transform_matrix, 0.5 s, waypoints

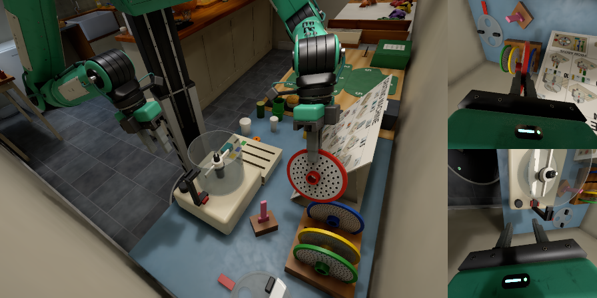R 325 -223 268, 22 7 -97, 81 54 23, 43. L 599 44 260, 34 -23 -91, -22 92 -31, 8. Base. Camera 778 -278 628, -64 34 -69, 57 81 -13
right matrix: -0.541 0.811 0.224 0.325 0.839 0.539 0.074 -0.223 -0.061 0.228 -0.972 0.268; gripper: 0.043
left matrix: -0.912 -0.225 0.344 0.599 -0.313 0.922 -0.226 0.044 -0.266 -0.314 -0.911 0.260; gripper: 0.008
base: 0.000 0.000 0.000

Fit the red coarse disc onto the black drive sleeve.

right matrix: -0.732 0.639 0.237 0.401 0.678 0.648 0.347 -0.066 0.068 0.415 -0.907 0.284
left matrix: -0.932 0.048 0.360 0.497 -0.215 0.725 -0.654 0.116 -0.293 -0.687 -0.665 0.276; gripper: 0.000
